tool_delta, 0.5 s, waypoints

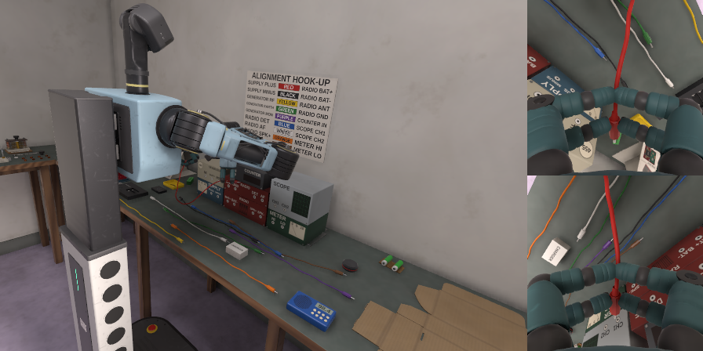R -104 421 1067, 3 100 -1, -9 1 100, 0, tips 19 -5 107, 19 6 107, -19 10 107, -19 -11 107. L -320 420 1242, 1 100 3, -99 1 -13, 0, tips 19 5 107, 19 -6 107, -19 -11 108, -19 10 107. Base. Camera 1403, 3 32 95, 100 -10 0

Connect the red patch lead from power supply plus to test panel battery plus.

R563571538498499453500t500509493i500486488m500485488r500515488 L478511542501500547500t500491492i500514488m500515488r500485488 B500500500
